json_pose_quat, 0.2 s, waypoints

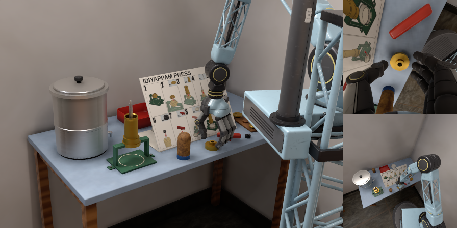R 485 220 46, 0 -1 -100, -75 -66 1, 63, tips 0 -43 176, 30 43 178, 0 43 178, -30 43 178. Camera -955 686 768, 90 -18 -38, -19 -98 3
{"arm": {"position": [0.485, 0.220, 0.046], "rotation": [0.006, 0.910, -0.414, 0.003], "gripper": 0.063, "thumb": [0.000, -0.043, 0.176], "index": [0.030, 0.043, 0.178], "middle": [0.000, 0.043, 0.178], "ring": [-0.030, 0.043, 0.178]}}

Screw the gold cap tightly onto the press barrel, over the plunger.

{"arm": {"position": [0.485, 0.220, 0.040], "gripper": 0.066, "thumb": [0.000, -0.046, 0.175], "middle": [0.000, 0.044, 0.178], "ring": [-0.030, 0.044, 0.178]}}
